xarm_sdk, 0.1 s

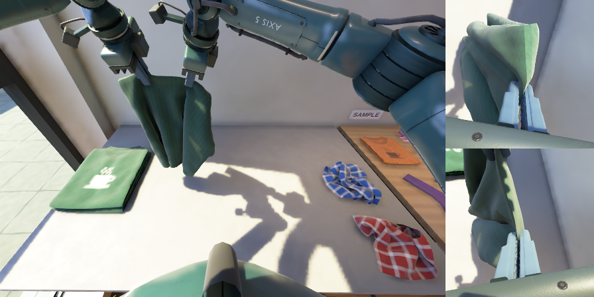R 578 88 1239, 46 33 -83, 88 -4 47, 4. L 579 202 1245, 48 -8 -88, 88 -3 48, 5. Base. Head 0 41. Camera 114 0 1404, 75 0 -66, 0 -100 0
right.set_servo_cartesian([577.9, 88.0, 1239.0, 150.2, -18.0, 97.1])
right.set_gripper_position(28)
left.set_servo_cartesian([578.5, 202.3, 1244.5, 151.2, 2.9, 86.2])
left.set_gripper_position(42)
base.move(0.0, 0.0, 0.0)
head.move(0.0, 41.4)

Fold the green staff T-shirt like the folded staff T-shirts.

right.set_servo_cartesian([549.2, 98.4, 1240.3, 153.9, -18.7, 90.5])
right.set_gripper_position(9)
left.set_servo_cartesian([561.3, 210.8, 1245.9, 154.8, 2.8, 80.9])
left.set_gripper_position(0)
base.move(-0.1, 0.2, 0.0)
